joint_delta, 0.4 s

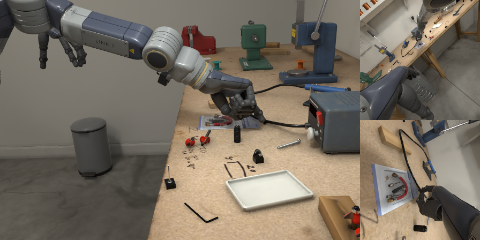R joints 16 97 123 45 -90 -27 -74, 647 -616 15, 3 -48 -88, 98 -15 11, 0, tips 33 78 95, 29 110 121, 5 40 64, -10 37 58, -22 37 55. L joints -5 62 -28 88 47 -99 -2, 485 -80 124, -3 -9 -100, -51 86 -6, 96, tips 15 12 123, 21 -106 124, 4 -106 125, -13 -107 122, -28 -104 102. Torso joints 522. Camera 106 -1069 298, 59 73 -35, 76 -65 -7

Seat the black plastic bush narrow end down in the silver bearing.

R505487484472485495537500t500501500i500500500m500500500r500500500l500500500
